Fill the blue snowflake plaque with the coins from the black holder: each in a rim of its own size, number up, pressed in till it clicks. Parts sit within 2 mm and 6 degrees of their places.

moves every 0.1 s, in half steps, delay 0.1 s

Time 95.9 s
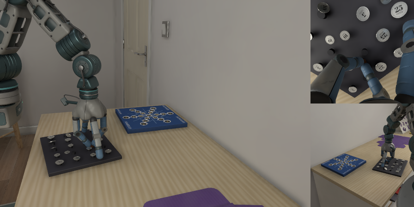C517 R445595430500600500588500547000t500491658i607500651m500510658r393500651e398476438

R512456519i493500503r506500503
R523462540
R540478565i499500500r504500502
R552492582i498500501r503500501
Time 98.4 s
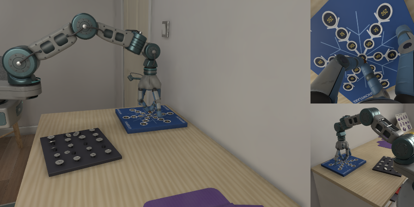C517 R493589507500600500588500547000t500491658i597500656m500510658r403500656e428500486

R500522500
R500520500
R500514500
R498508500
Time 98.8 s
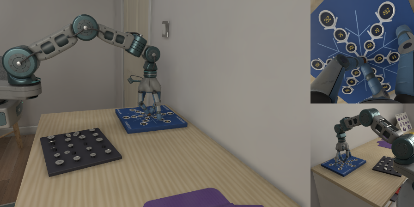C517 R493592508500600500588500547000t500491658i597500656m500510658r403500656e429502486

R500506500
hold
R500502500
hold
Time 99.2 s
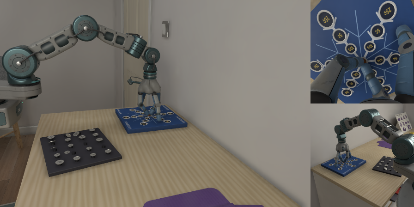C517 R493593507500600500588500547000t500491658i597500656m500509658r403500656e429502487

hold
Rt500507496i503500499m500489494r497500499
Rt500501497i513500493m500496496r489500494
Rt500495499i518500489m500504499r480500488
Rt500493500i523500484m500507500r481500488
Rt500493501m500508501r486500490
